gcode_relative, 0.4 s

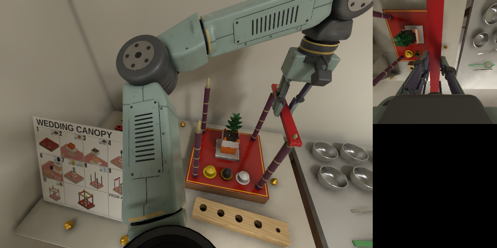R 508 -365 1070, 0 0 -100, -44 -90 0, 22. Base. Head -14 44. Camera 235 -20 1347, 69 -18 -70, -25 -97 0

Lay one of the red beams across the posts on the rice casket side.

G91 G1 X0.1 Y0.6 Z-9.6 A0.0 B0.0 C0.0 S14.1
